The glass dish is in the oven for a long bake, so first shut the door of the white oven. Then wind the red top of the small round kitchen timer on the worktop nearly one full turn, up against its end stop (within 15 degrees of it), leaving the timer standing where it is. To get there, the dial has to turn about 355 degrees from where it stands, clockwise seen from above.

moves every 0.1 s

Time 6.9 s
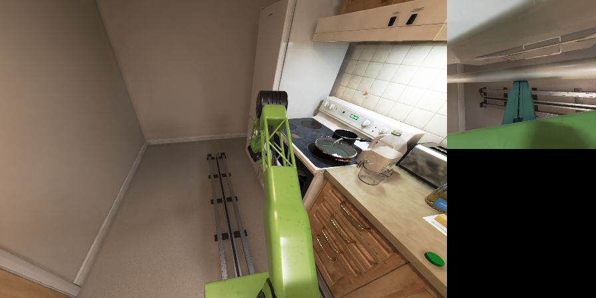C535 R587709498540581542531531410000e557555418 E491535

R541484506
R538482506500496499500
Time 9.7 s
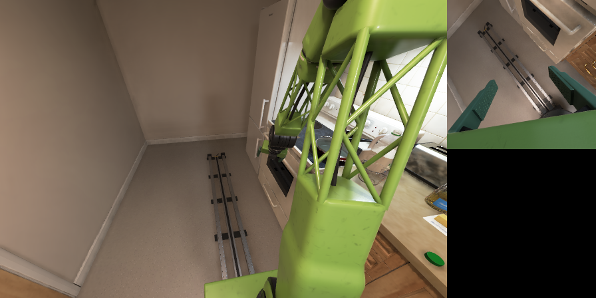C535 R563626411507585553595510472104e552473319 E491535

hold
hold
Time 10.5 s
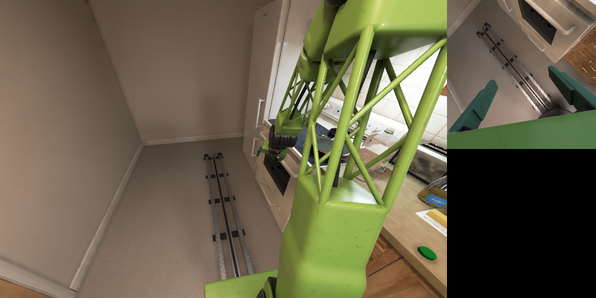C535 R563626411506585553595510472104e551473319 E491535

B491500470
B489499464
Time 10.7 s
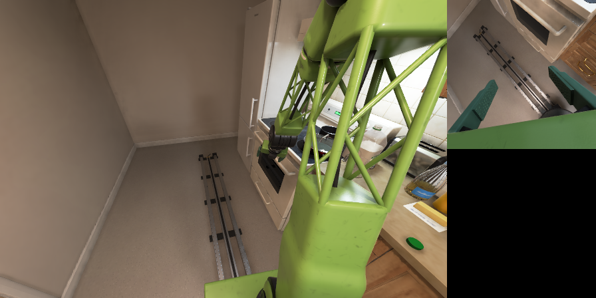C535 R563626411506585553595510472104e551473319 E491535

B487499458
B485499452
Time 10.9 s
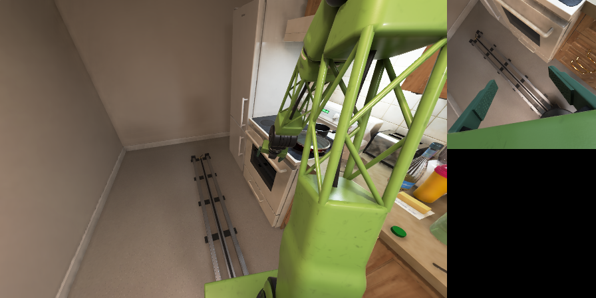C535 R563626411506585553595511472104e550473319 E491535

B482498447
B480496442
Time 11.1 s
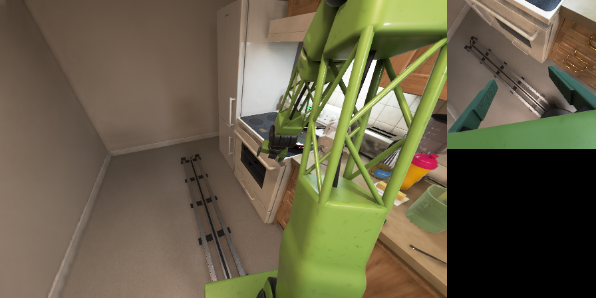C535 R563626411506585553595511472104e550473319 E491535

B478495437
B477494433
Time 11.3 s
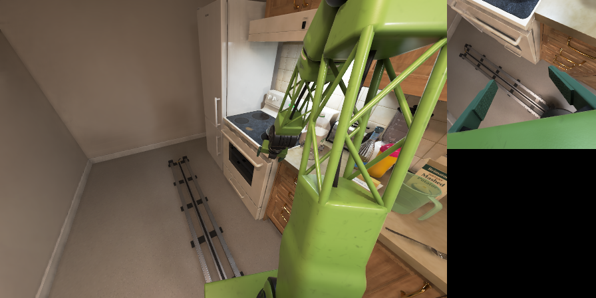C535 R563626411506585553595511472104e549473320 E491535

B475492429
B473490426
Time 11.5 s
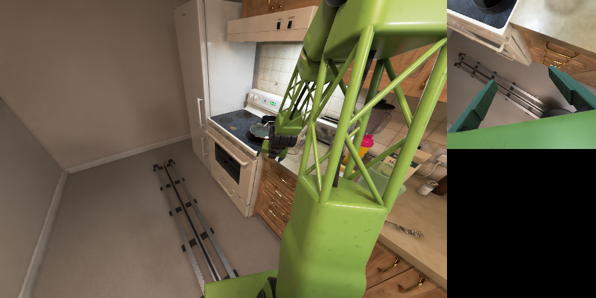C535 R563626411506585553595511472104e549473320 E491535

B472488423
B472486420
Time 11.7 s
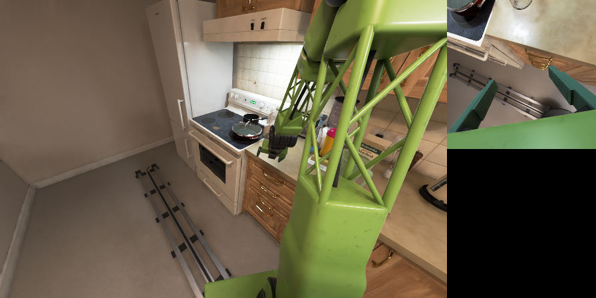C535 R563626411506585553595511472104e548473320 E491535

B472483418
B473481417
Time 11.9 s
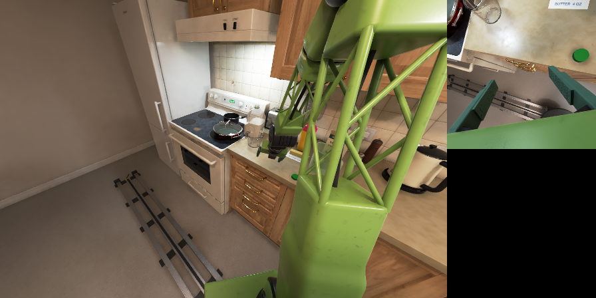C535 R563626411506585553595511472104e548473320 E491535

B473479416
B474478415
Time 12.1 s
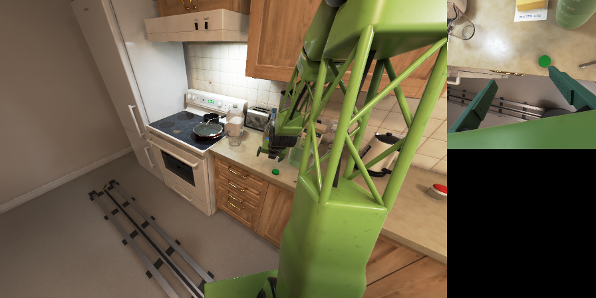C535 R563626411506585553595511472104e548473320 E491535

B476476415
B478474416
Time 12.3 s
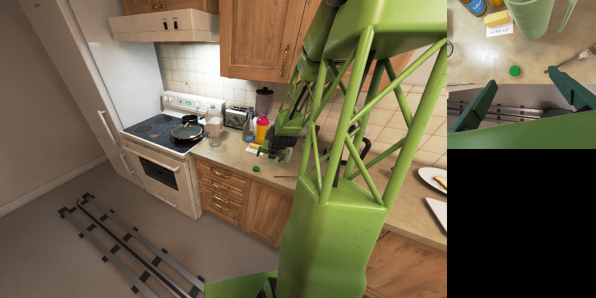C535 R563626411506585553595511472104e548473319 E491535

B480474418
B482474420
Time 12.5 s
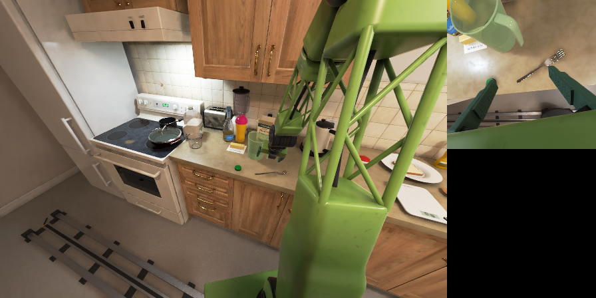C535 R563626411506585553595511472104e548473319 E491535

B485474422
B488475425
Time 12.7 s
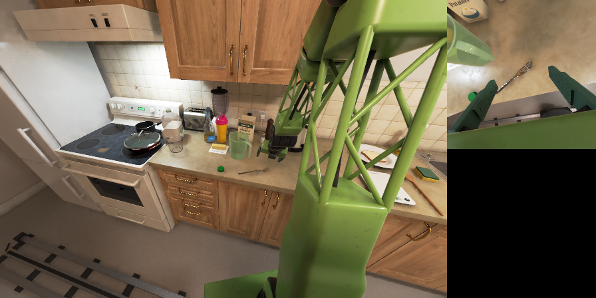C535 R562626411506585553595511472104e548473319 E491535

B490476428
B491478432
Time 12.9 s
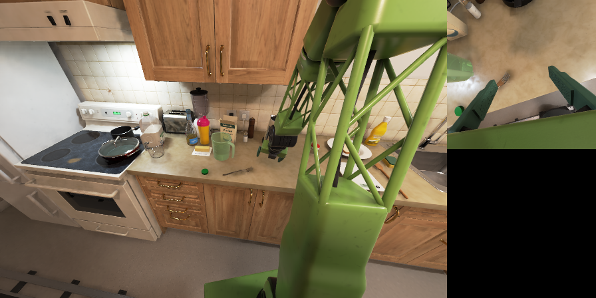C535 R562626411506585553595511472104e548473319 E491535

B493479436
B496480441
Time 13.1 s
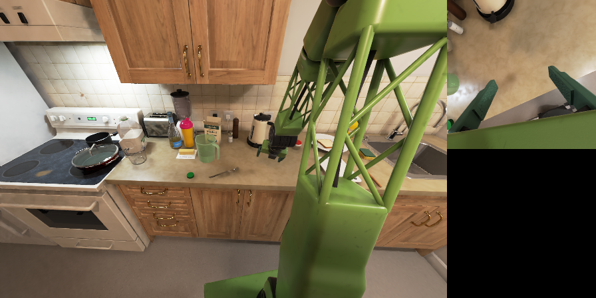C535 R563625411506585553595511472104e549473319 E491535

B497483446
B497485452
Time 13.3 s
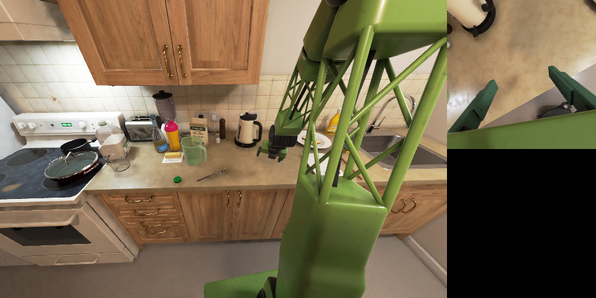C535 R563626411506585553595511472104e549473319 E491535

B498487457
B499489463
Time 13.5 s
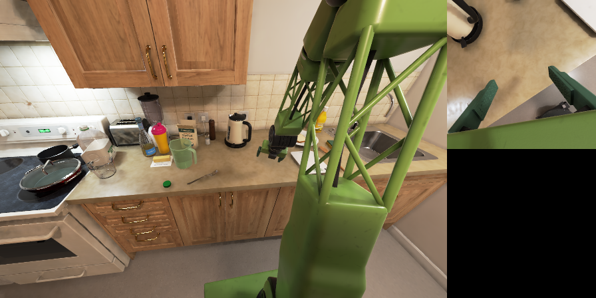C535 R563626411506585553595511472104e550473318 E491535

B500491469
B500493476
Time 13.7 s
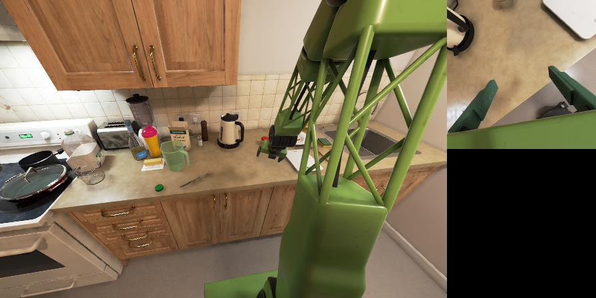C535 R563626411506585553595511472104e551473318 E491535

B500495483
B500497489
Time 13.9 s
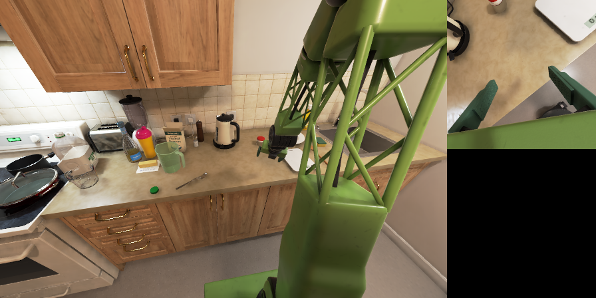C535 R563626411506585553595511472104e551473318 E491535

hold
hold
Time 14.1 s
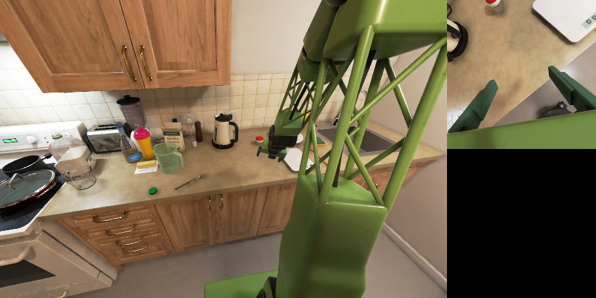C535 R563626411506585553595511472104e551473319 E491535

hold
hold
hold
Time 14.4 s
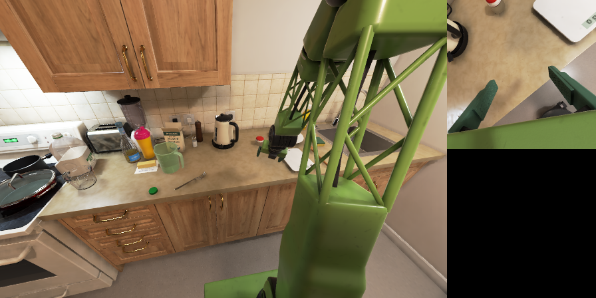C535 R563626411506585553595510472104e551473318 E491535

R501500508499499500500
R502500517498498499500
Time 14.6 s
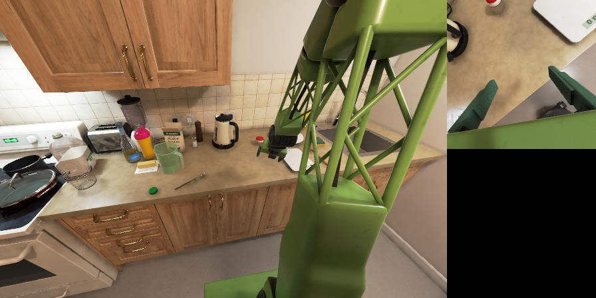C535 R563625412506585552596510472104e552473319 E491535

R503502530497497498500
R503501540496496498500
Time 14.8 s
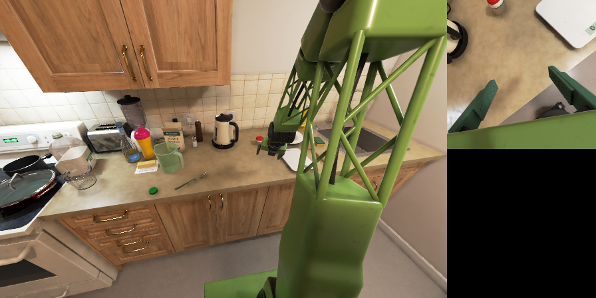C535 R563626418506586551596508474104e552474324 E491535

R505502548494495498500
R506502552494495498500
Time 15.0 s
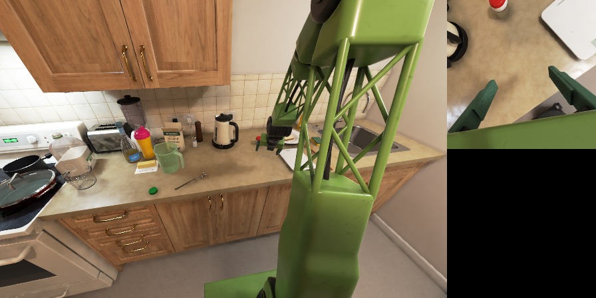C535 R564626428506588547597506477104e553477331 E491535

R505503554494494498500
R505503554494494498500
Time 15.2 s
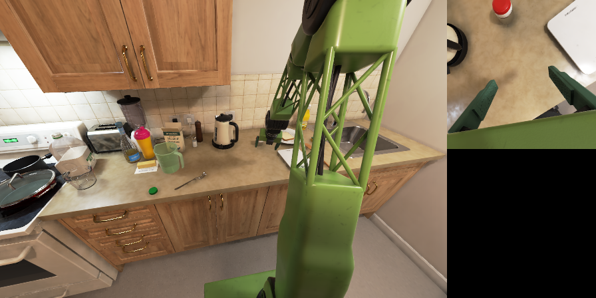C535 R566627440505590543598503482104e554481339 E491535

R505504553494494498500
R506505553494494498500
